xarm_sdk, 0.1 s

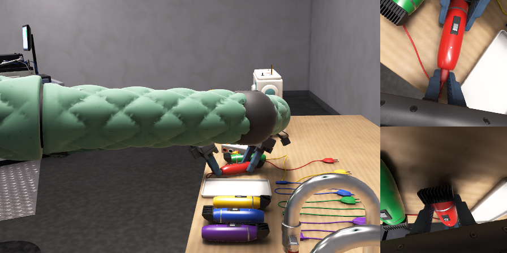R 930 -218 781, -45 23 -87, -47 -88 1, 39. L 832 -166 782, 33 -26 -91, -47 -88 8, 14. Camera -39 -889 1213, 70 67 -24, 68 -73 -4
right.set_servo_cartesian([930.4, -218.4, 780.8, 179.6, 30.1, -28.0])
right.set_gripper_position(299)
left.set_servo_cartesian([832.3, -166.1, 782.2, 174.8, -24.5, -25.7])
left.set_gripper_position(108)

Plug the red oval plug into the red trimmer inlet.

right.set_servo_cartesian([931.0, -218.4, 780.8, 179.6, 30.1, -28.0])
right.set_gripper_position(423)
left.set_servo_cartesian([832.5, -166.2, 781.4, 174.8, -24.4, -25.6])
left.set_gripper_position(201)
